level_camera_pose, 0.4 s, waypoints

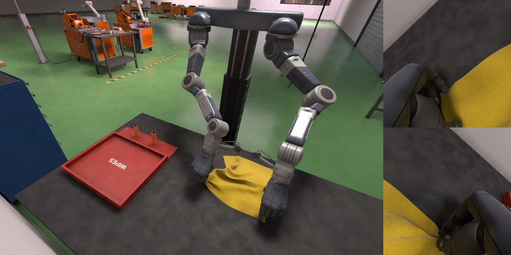R 69 630 471, 0 100 0, -54 0 -84, 0, tips 13 30 124, 18 44 123, 7 45 62, -10 43 56, -22 42 51. L 285 638 354, 1 100 1, 50 -1 87, 32, tips 15 -14 125, 15 -79 125, 6 -44 74, -10 -40 66, -21 -39 59. Base. Camera 654, 2 59 80, 100 -3 0
R517658368500600500446500416000t500500500i500500500m500500500r500500500l500500500 L571659338501600501550499587032t500500500i500500500m500500500r500500500l500500500 B500500500

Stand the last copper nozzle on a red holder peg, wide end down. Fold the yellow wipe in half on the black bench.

R517658368500600500446499416000t503517495i502486493m500500501l501499500 L571660338501600501550499587031i499500501m500501500r500500501
